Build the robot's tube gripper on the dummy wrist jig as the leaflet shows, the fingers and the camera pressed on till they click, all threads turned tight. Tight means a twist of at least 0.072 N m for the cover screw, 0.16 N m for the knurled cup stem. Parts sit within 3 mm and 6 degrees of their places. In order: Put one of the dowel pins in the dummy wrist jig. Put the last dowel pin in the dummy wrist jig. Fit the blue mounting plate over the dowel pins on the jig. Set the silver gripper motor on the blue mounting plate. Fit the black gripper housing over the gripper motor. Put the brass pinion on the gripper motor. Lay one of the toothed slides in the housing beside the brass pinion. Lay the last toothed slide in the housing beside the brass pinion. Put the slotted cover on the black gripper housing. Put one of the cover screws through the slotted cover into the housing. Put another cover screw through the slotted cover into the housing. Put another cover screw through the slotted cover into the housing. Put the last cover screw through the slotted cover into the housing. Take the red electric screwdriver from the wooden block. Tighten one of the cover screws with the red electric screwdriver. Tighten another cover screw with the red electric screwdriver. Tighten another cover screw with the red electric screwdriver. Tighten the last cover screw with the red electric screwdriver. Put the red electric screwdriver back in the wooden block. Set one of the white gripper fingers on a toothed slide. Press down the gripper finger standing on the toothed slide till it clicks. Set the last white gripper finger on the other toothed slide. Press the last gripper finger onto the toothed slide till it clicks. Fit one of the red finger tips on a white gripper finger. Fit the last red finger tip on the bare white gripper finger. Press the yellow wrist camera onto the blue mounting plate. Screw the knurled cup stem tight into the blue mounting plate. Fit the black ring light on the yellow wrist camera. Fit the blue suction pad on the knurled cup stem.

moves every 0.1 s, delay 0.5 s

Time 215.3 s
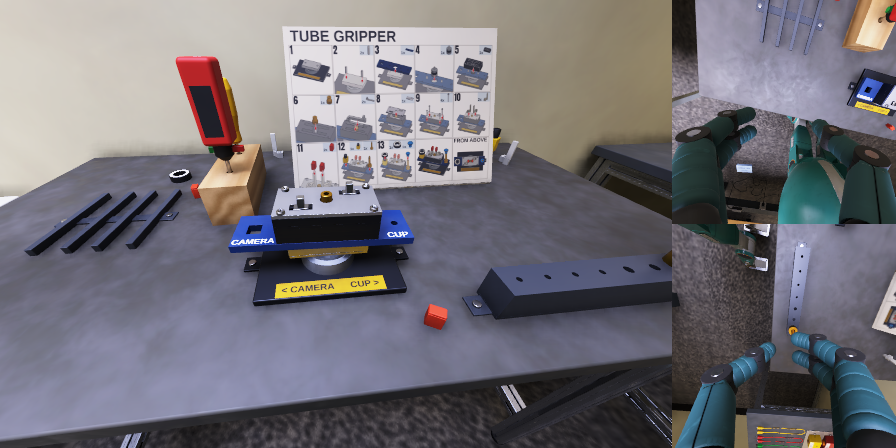C537 R582490285501600500477501597017t500482646i512516646m488516646e632446229 L418490286500600500596500528062t500540646i512461646m488461647e368430231 E500538

B509477544
B506482535
B504487524
B502493513
hold
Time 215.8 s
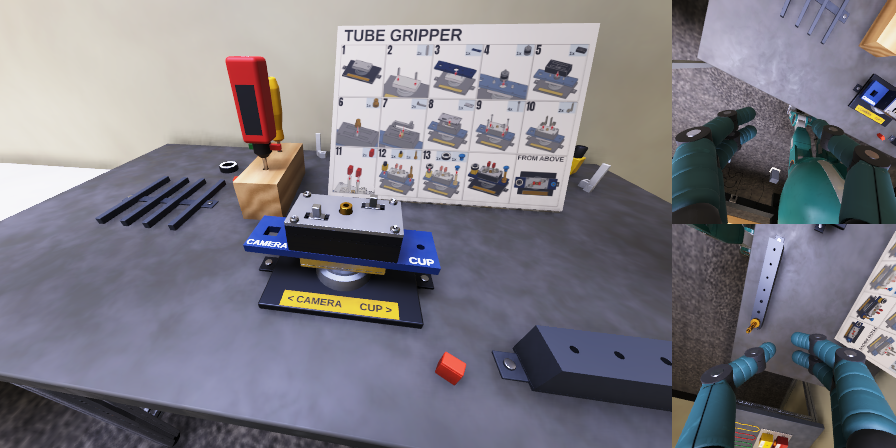C537 R582490285501600500477501597017t500482646i512516646m488516646e632446229 L418490286500600500596500528062t500540646i512461646m488461647e368430231 E500538

hold
hold
hold
hold
hold
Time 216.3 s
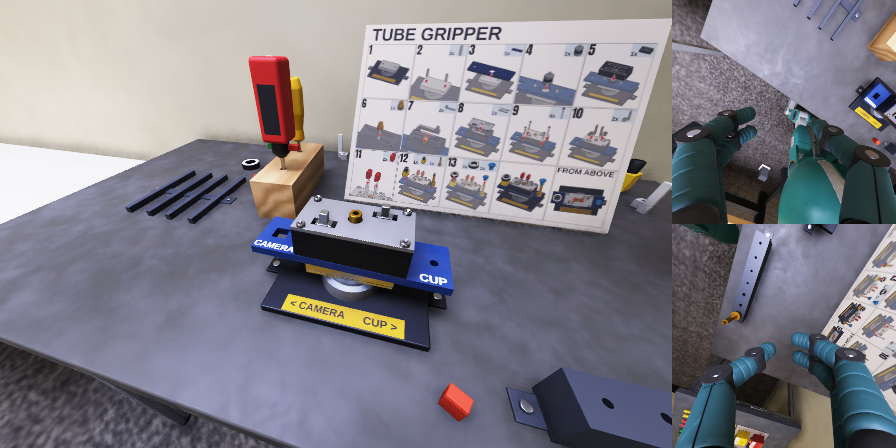C537 R582490285501600500477501597017t500482646i512516646m488516646e633446232 L418490286500600500596500528062t500540646i512461646m488461647e369430229 E500538

hold
hold
R506497505501502500500t500498499i500503500m500503500
R514495512501504500500
R522499519502506500500t500498500
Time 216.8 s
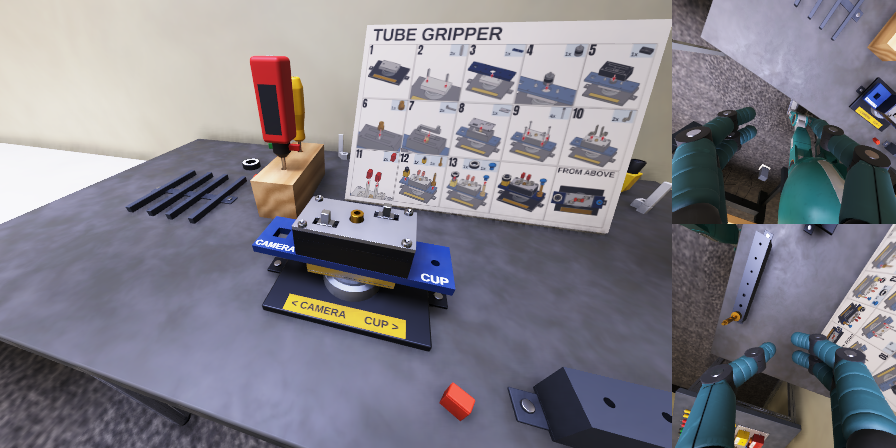C537 R582490285501600500477501597017t500482646i512516646m488516646e633446232 L418490286500600500596500528062t500540646i512461646m488461647e369430229 E500538

R529505526503508501500
R536510531503510501500
R540514535503510500500
R541518537504510500500
R541521537504510500500
R541522536504510499500
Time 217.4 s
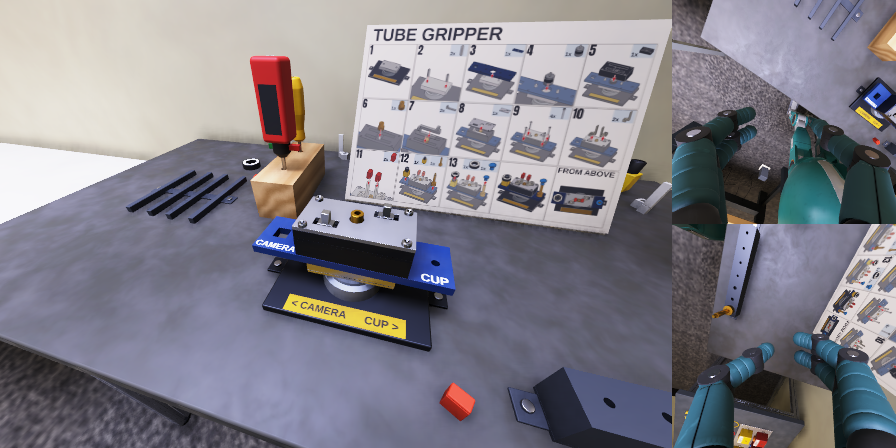C537 R590490291500600502484498599021t500480645i512518646m488519646e634446232 L418490286500600500596500528062t500540646i512461646m488461647e369430229 E500538

R540524536504510499500
R540528536504510499500
R538530534504509499500
R535533531504509499500
R531535528504509498500e491516520
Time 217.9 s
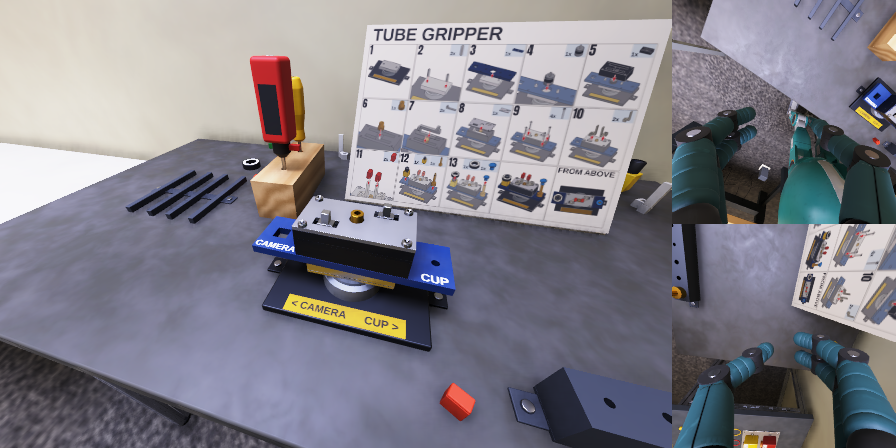C537 R612499310500600507503493600022t500480646i512519646m488519646e634451234 L418490286500600500596500528062t500540646i512461646m488461647e369430229 E500538

R523534522503507498500
R515531515503505499500
R508526508
R503518503
R500510501
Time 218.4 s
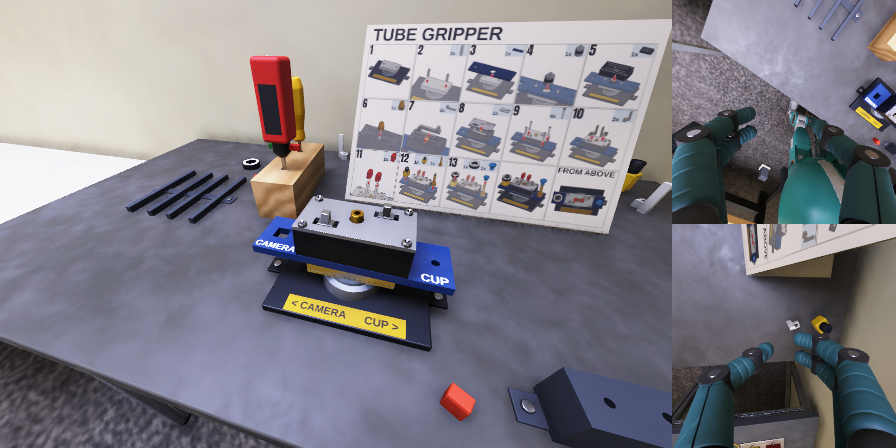C537 R633515328503599513522487597022t500480646i512519646m488519646e630461245 L418490286500600500596500528062t500540646i512461646m488461647e369430229 E500538

hold
hold
R500500500
R500502500
R500509500500501500500
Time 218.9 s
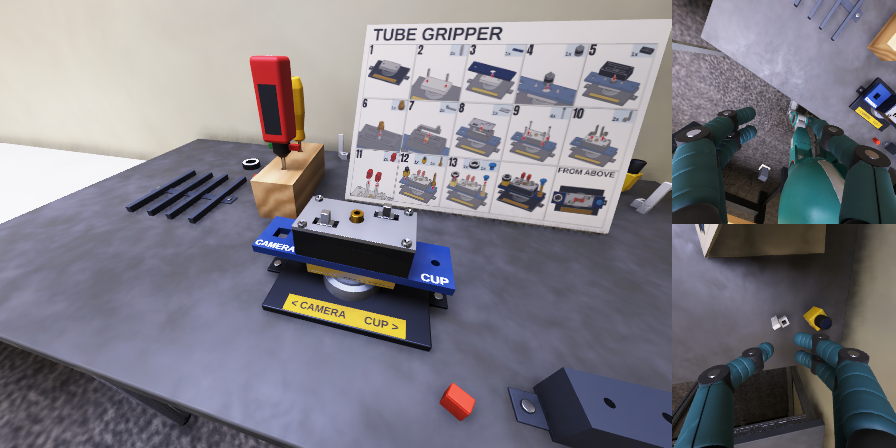C537 R640529334505599515527484595022t500480646i512519646m488519646e627468251 L418490286500600500596500528062t500540646i512461646m488461647e369430229 E500538

R499518499
R499527499
R499531500500501501500
R500526500
R500518500
R500509500
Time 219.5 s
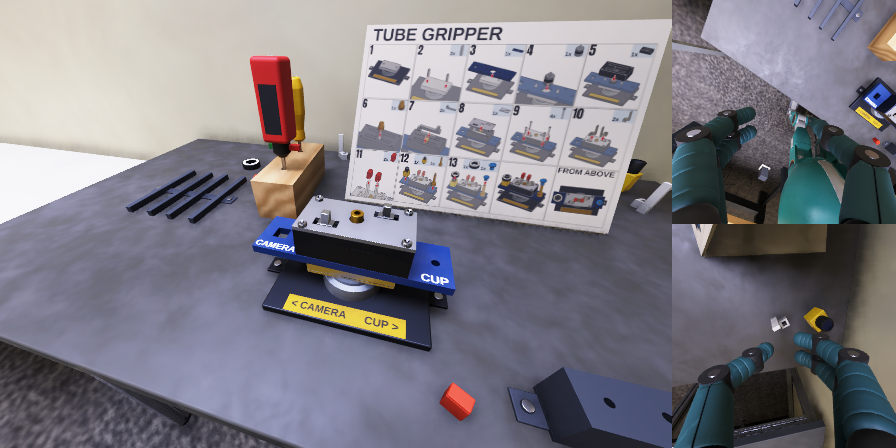C537 R640531334505599515528484595022t500480646i512519646m488519646e627469251 L418490286500600500596500528062t500540646i512461646m488461647e369430229 E500538

R500503500
hold
hold
Rt500505500i500496500m500496500
hold
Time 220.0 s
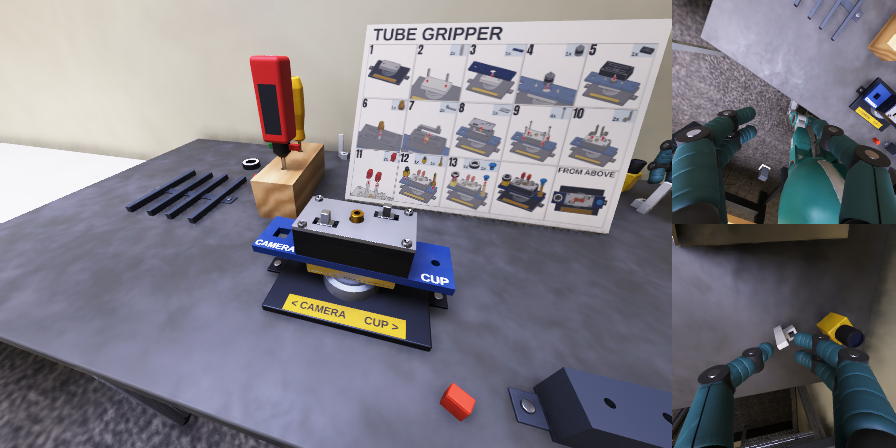C537 R639545334504599515529484594022t500480646i512519646m488519646e626475252 L418490286500600500596500528062t500540646i512461646m488461647e369430229 E500538

Rt500505500m500496500
Rt500505500i500496500m500496500
Rt500505500i500496500m500496500
Rt500505500i500496500m500496500
Rt500505500i500496500m500496500
Rt500500499i500501500m500496500
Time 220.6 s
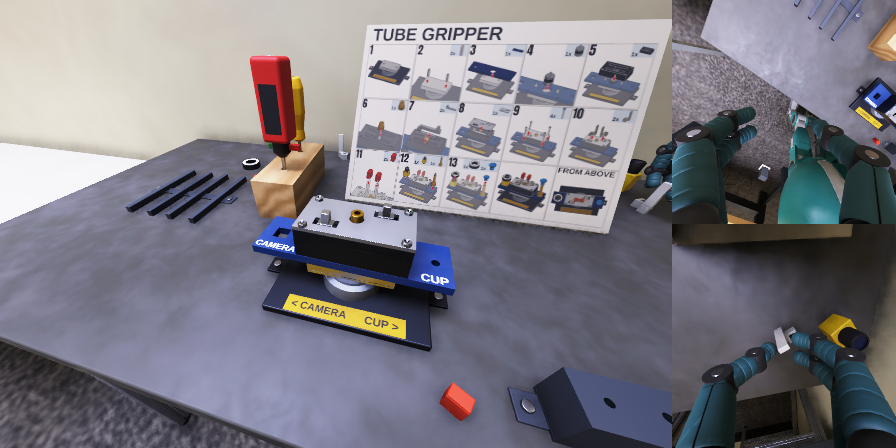C537 R639546334504599515529484594015t500484646i512516646m488516646e626476252 L418490286500600500596500528062t500540646i512461646m488461647e369430229 E500538

Rt500499499m500495500
Rm500495500
Rm500495500
Rt500503499i500497499m500499499
Rt500507497i500494498m500498498
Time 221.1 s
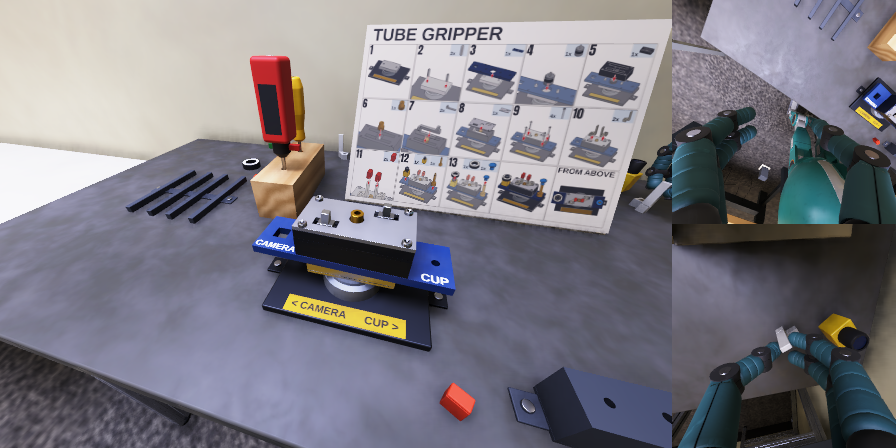C537 R639546334504599515529484594006t500489646i512513647m488511646e626476252 L418490286500600500596500528062t500540646i512461646m488461647e369430229 E500538

Rt500511496i500491497m500495497
R500499499
R500496499t500508497i500491497
R500492500i500490496
R500489501i500489496m500498499
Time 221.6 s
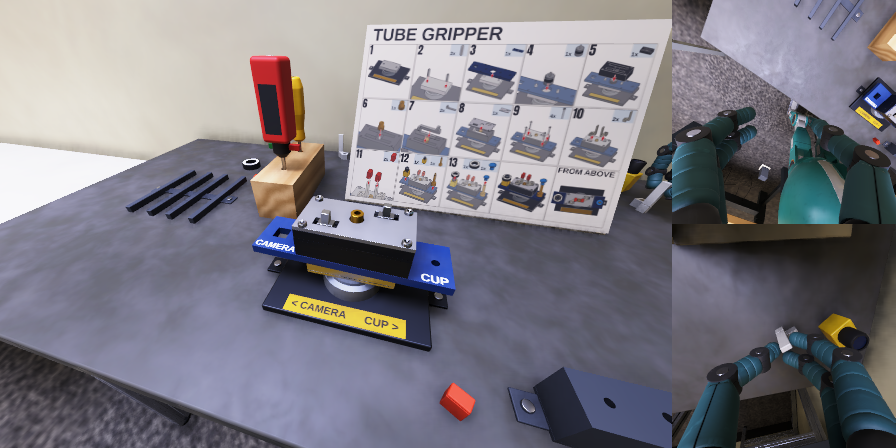C537 R639546334504599515529484594004t500489645i512513646m488505646e626476252 L418490286500600500596500528062t500540646i512461646m488461647e369430229 E500538

R500487500
R500486500
R500489500
R500495500
R500499500
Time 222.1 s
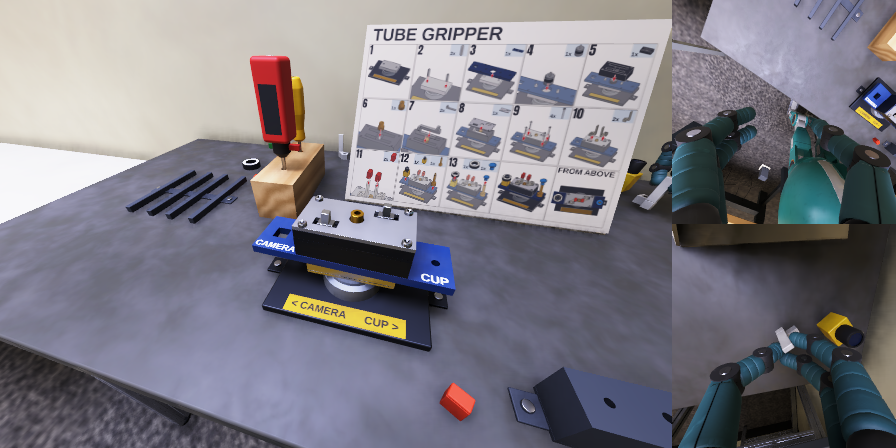C537 R639543334504599515529484594000t500492644i512513647m488502644e627475251 L418490286500600500596500528062t500540646i512461646m488461647e369430229 E500538

hold
hold
R498494492
R495486485e511485483
R486482479500502500500
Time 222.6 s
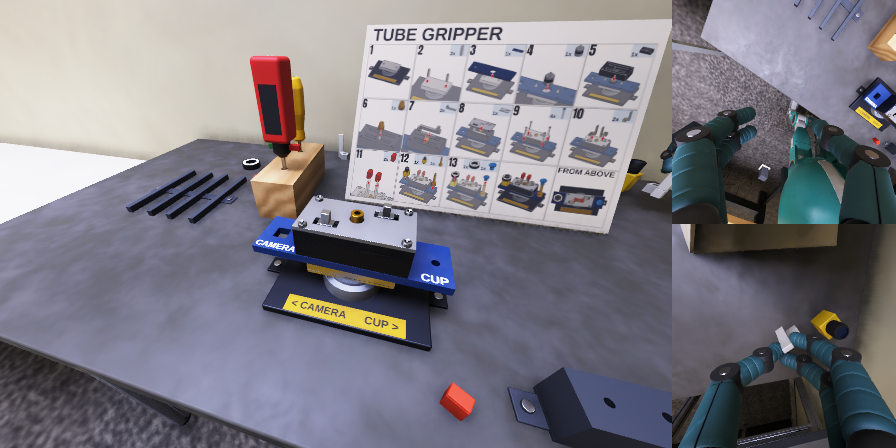C537 R639538334504599515529484594000t500492644i512513647m488502644e627472251 L418490286500600500596500528062t500540646i512461646m488461647e369430229 E500538

R474481475500505500500
R463481472500506500500
R454481471500507500500
R448483472500507500500
R445485475500507501500
R444487477500507501500
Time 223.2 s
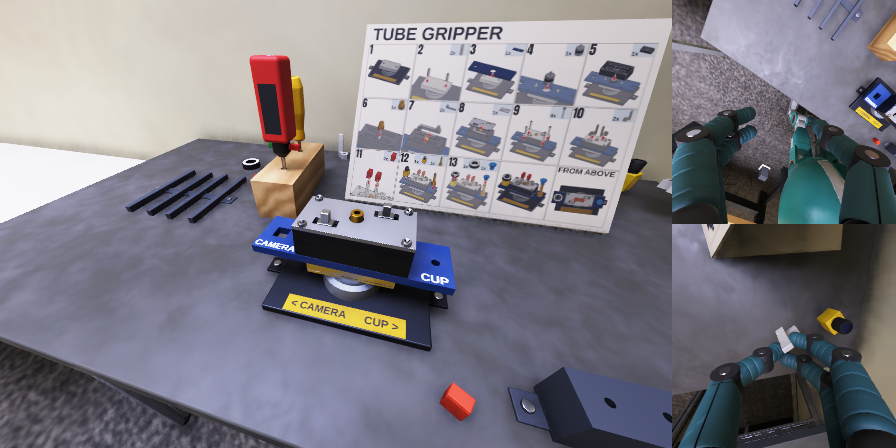C537 R636533328505599516530484594000t500492644i512513647m488502644e631467244 L418490286500600500596500528062t500540646i512461646m488461647e369430229 E500538

R444488478500506500500
R443489479500506500500e493499516
R442490481499506501500
R442491482499506501500
R442492482500507500500
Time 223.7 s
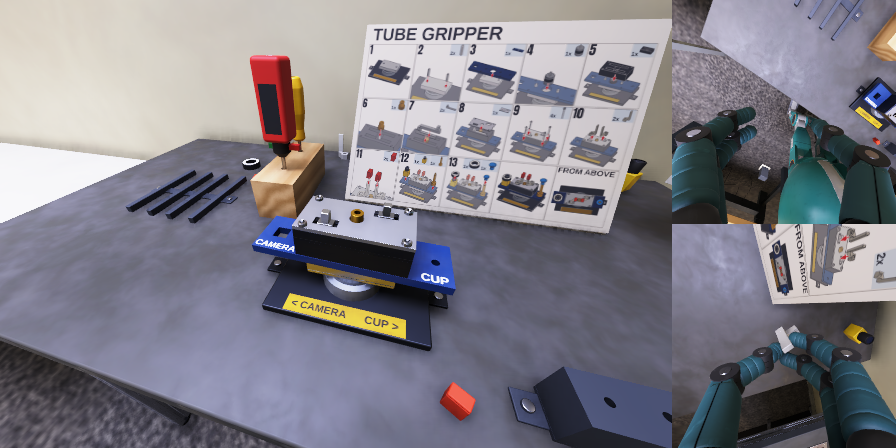C537 R611523313507598516542483589000t500492644i512513647m488502644e635459235 L418490286500600500596500528062t500540646i512461646m488461647e369430229 E500538

R441492483500507500500
R441493485500507501500
R441494486500507501500e463507545
R441495487500506500500e456501544
R440496488500506500500e450491542
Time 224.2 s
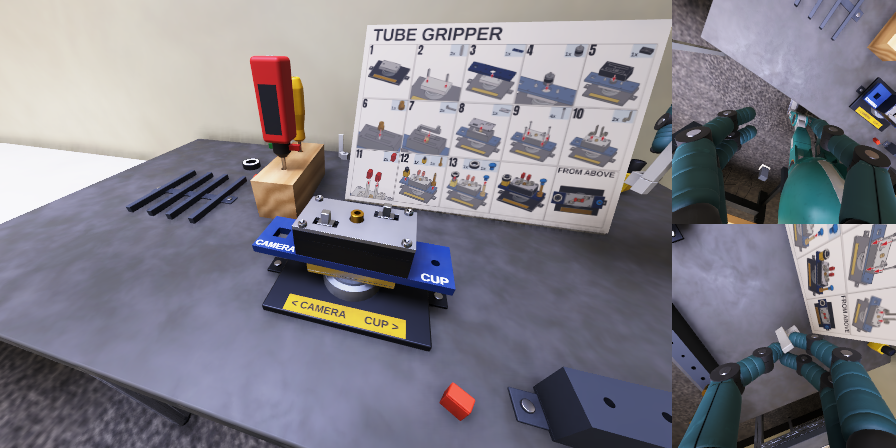C537 R579517302509599515552483584000t500492644i512513647m488502644e631460245 L418490286500600500596500528062t500540646i512461646m488461647e369430229 E500538

R439496490500507500500e446480537
R441499493500508501500e443485532
R443499497500507501500e443494526
R451502503500506500500
R462504508501505500500
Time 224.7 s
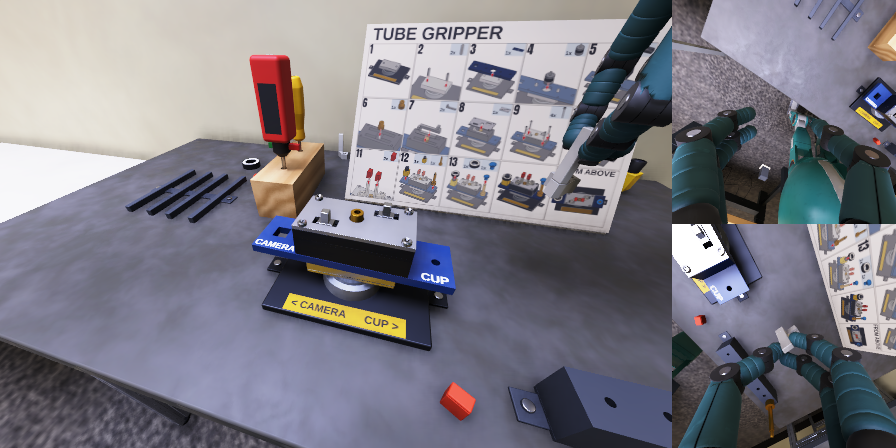C537 R546514293511598514562482576000t500492644i512513647m488502644e612464269 L418490286500600500596500528062t500540646i512461646m488461647e369430229 E500538

R477508508
R490510507
R498507504500500501500
R500503502
hold
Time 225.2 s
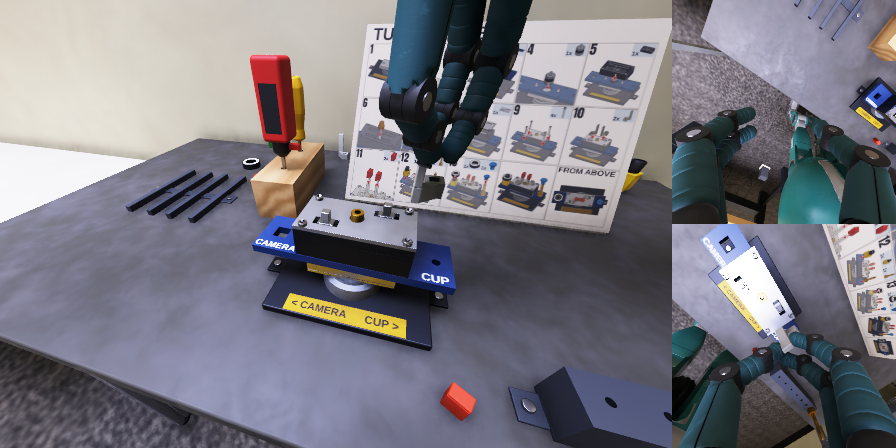C537 R514513291513598513571482568000t500492644i512513647m488502644e582458285 L418490286500600500596500528062t500540646i512461646m488461647e369430229 E500538

hold
R500501499
R501503499t500506497i500488495
R501504499501499500500
R501503500
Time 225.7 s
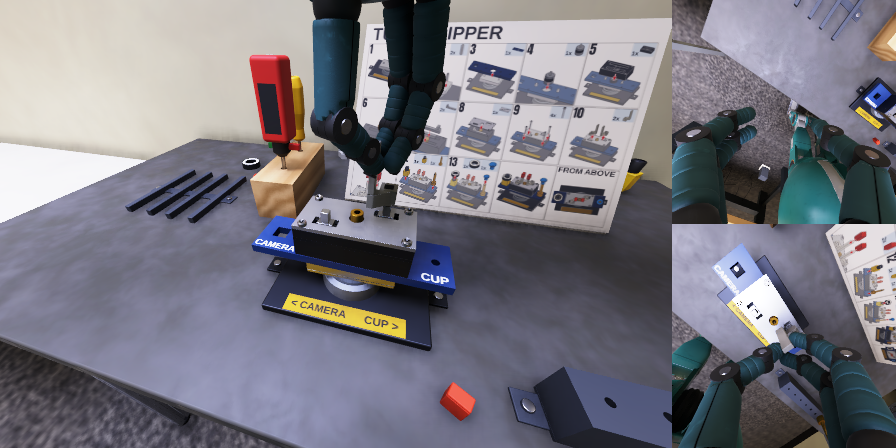C537 R508517294513598513573482566000t500492644i512513647m488502644e575461287 L418490286500600500596500528062t500540646i512461646m488461647e369430229 E500538

R500503500500500500500
R500504500
R500505500
R500506500
R500505500
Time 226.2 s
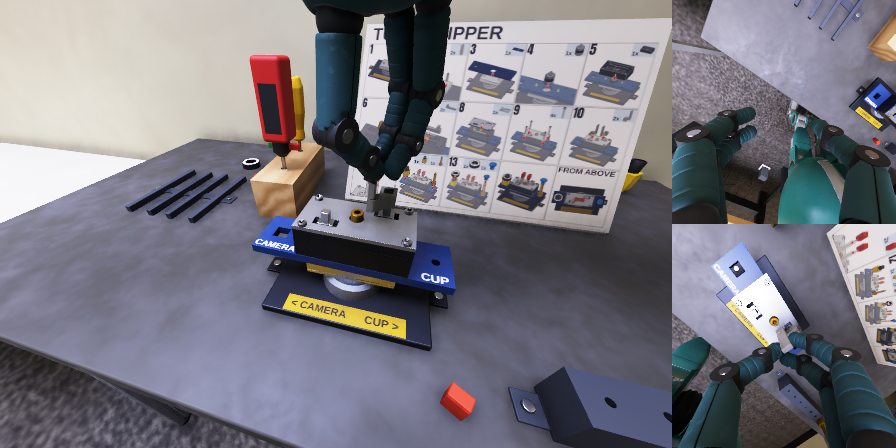C537 R508518294513598514573481566000t500491644i512513646m488502644e576461287 L418490286500600500596500528062t500540646i512461646m488461647e369430229 E500538

R500503500
hold
hold
Rt500505498i500492497
R500499500t500502499i500497499m500499500
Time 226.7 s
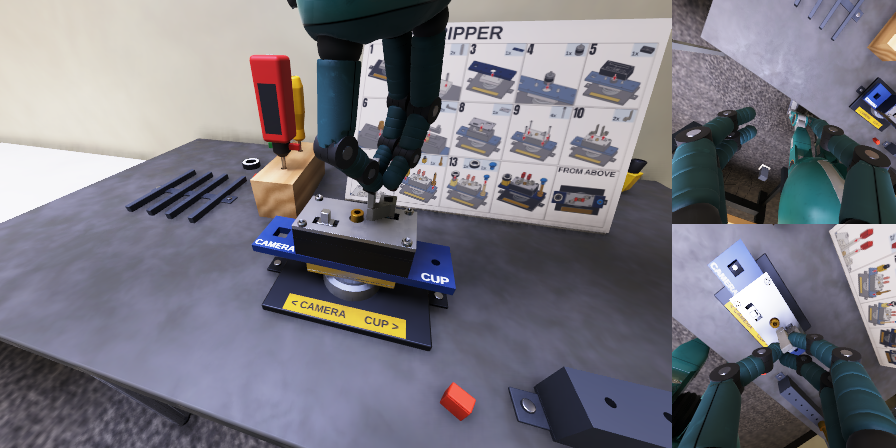C537 R508520294513598513573481566000t500491644i512513646m488502644e576463287 L418490286500600500596500528062t500540646i512461646m488461647e369430229 E500538

Rt500499500i500501500m500501500
Rt500498500i500502500m500503500
Rt500497500i500503500m500504500
R500500500499498501500t500496500i500504500m500505500
R499503503494489505500t500492500i500507500m500512502
R497506505489481508500i500504500m500512502
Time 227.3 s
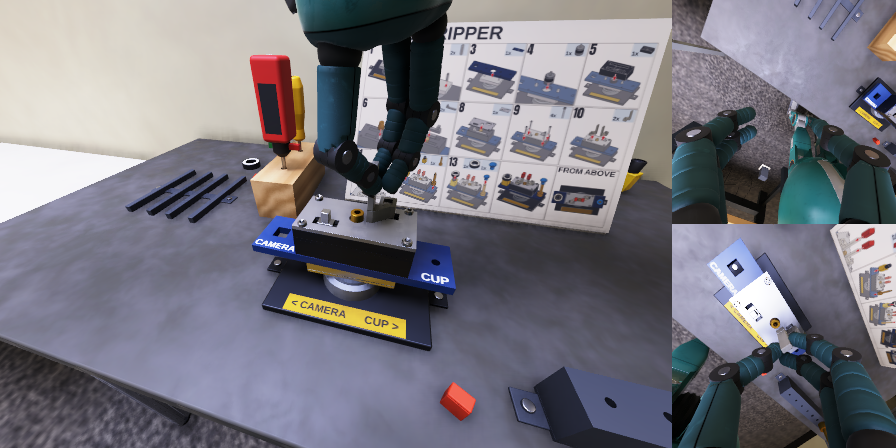C537 R508521294513598513573481566000t500491645i512513646m488502644e576463287 L418490286500600500596500528062t500540646i512461646m488461647e369430229 E500538

R498509505490483507500t500495501i500501500m500510502
R499511503493489505500m500506501
R499510501496494502500
R499507500t500499500
R499505500
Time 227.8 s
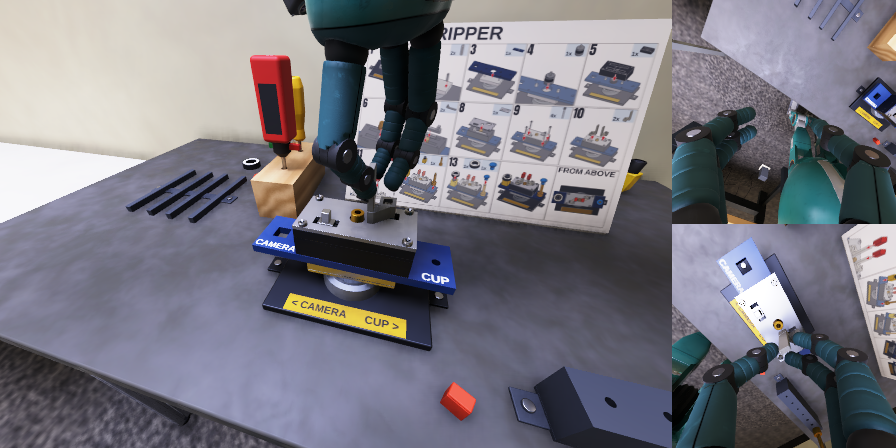C537 R508521295507599508565489575014t500484645i512519646m488510645e578464287 L418490286500600500596500528062t500540646i512461646m488461647e369430229 E500538

R500505500
R500506500m500502501
R500507500
Rm500503502
R499507499m500504503
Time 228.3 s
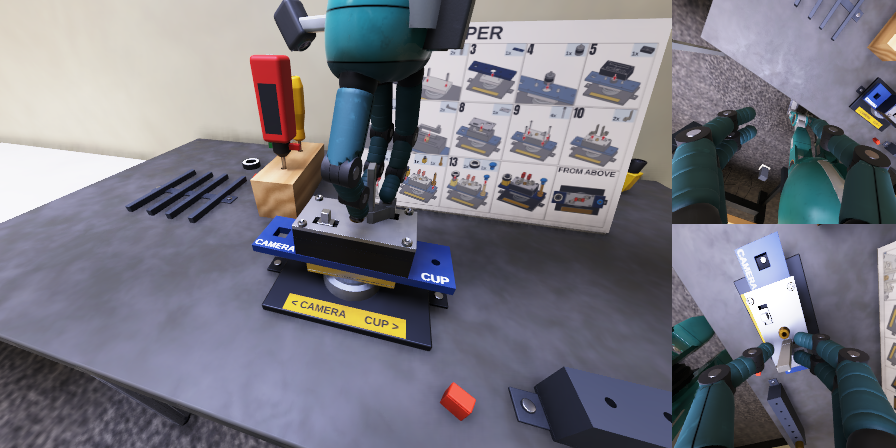C537 R507526296500600500553500585021t500480646i512519646m488518646e581469286 L418490286500600500596500528062t500540646i512461646m488461647e369430229 E500538

Rm500505503
Rm500505504
Rm500506504
hold
R500506499m500507505
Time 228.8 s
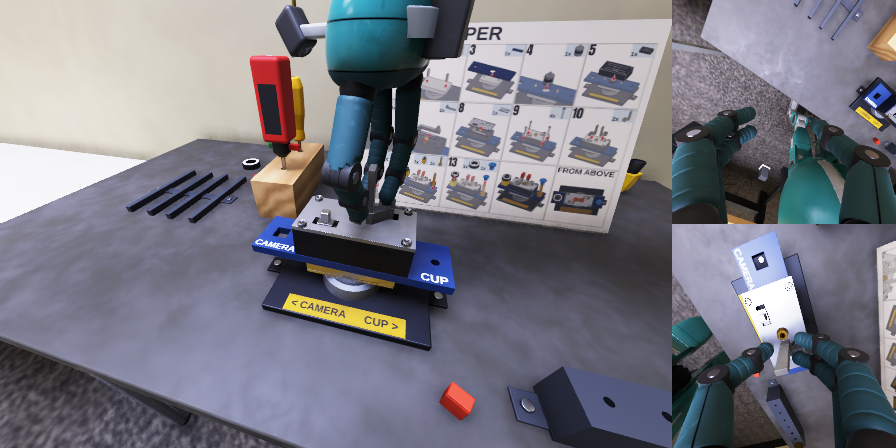C537 R507527296501600500554499584021t500480645i512519646m488516644e581470286 L418490286500600500596500528062t500540646i512461646m488461647e369430229 E500538

R500504499
R500500499m500508505
R500494500m500508504
R500486500
R501471500m500501500
R505460499m500496497
R520457497
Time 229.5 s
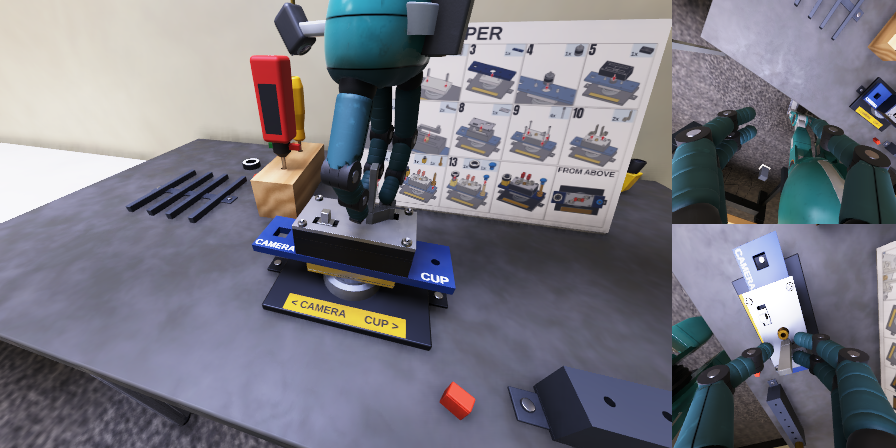C537 R507526296501600500554499584021t500480645i512519646m488517646e581470286 L418490286500600500596500528062t500540646i512461646m488461647e369430229 E500538

R538460495m500497498e535475485
R550466494
R555472492
R557478491
R558481492
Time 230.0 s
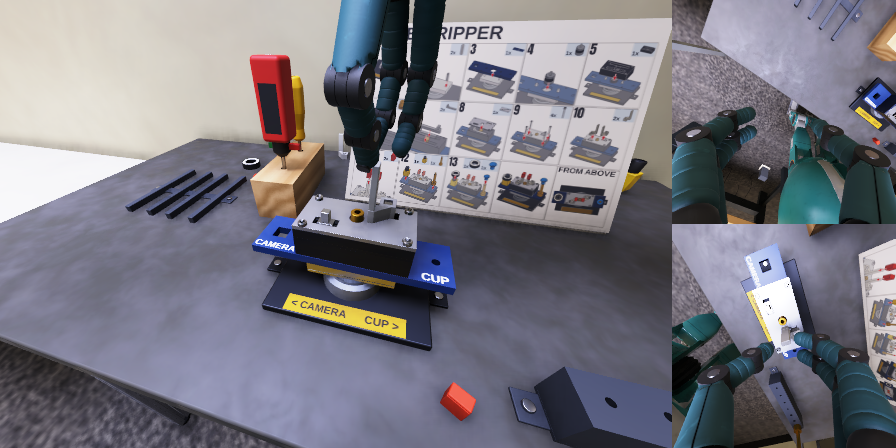C537 R509512295500600500554500584023t500480645i512519646m488521648e582463286 L418490286500600500596500528062t500540646i512461646m488461647e369430229 E500538

R560484492
R560486492
R559488492
R557491492
R550495492
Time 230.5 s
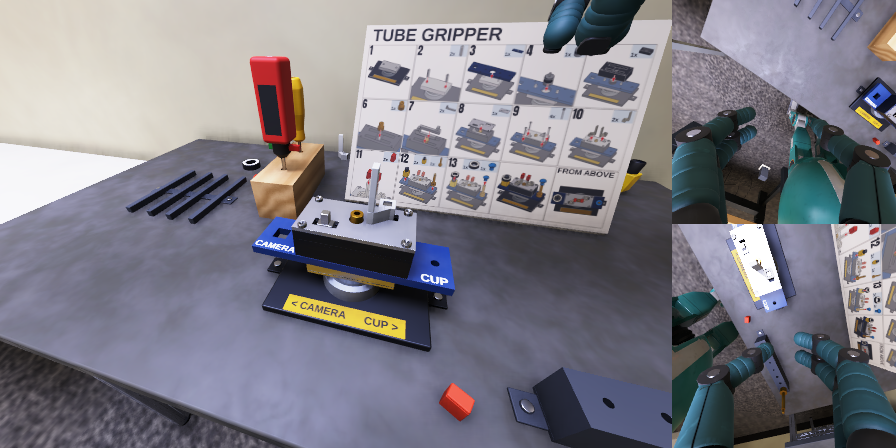C537 R538496291500600500554500584022t500480645i512519646m488520647e606453273 L418490286500600500596500528062t500540646i512461646m488461647e369430229 E500538

R541498494
R529503496
R519506498
R509505499
hold
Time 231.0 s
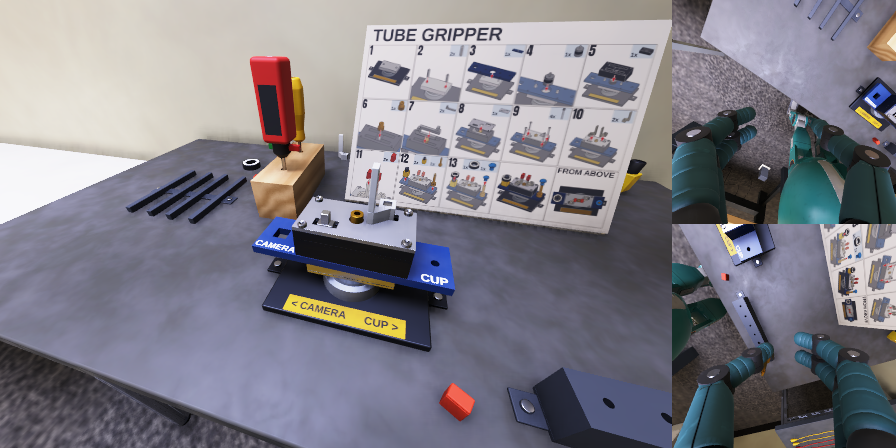C537 R570489286500600500554500584022t500480645i512519646m488520647e628448246 L418490286500600500596500528062t500540646i512461646m488461647e369430229 E500538

hold
hold
B500500498
B500501491
B500503482
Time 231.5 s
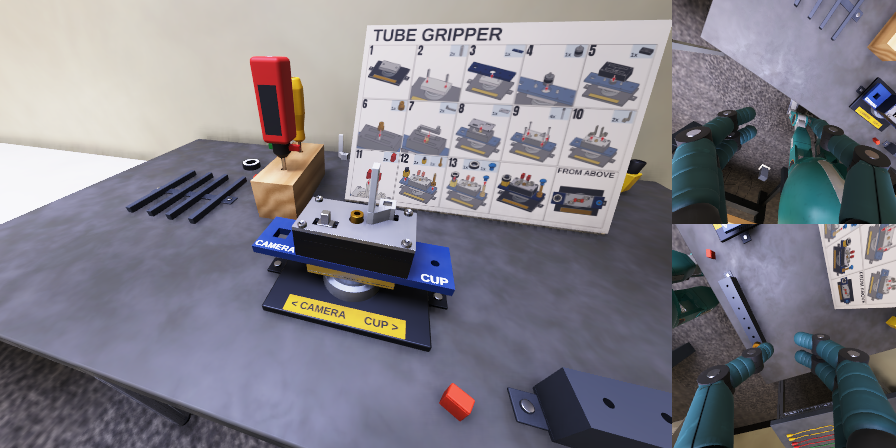C537 R582490284500600500554500584022t500480645i512519646m488520647e633446232 L418490286500600500596500528062t500540646i512461646m488461647e369430229 E500538

B501504473
B501505464
B502507456
B502508449
B502509442
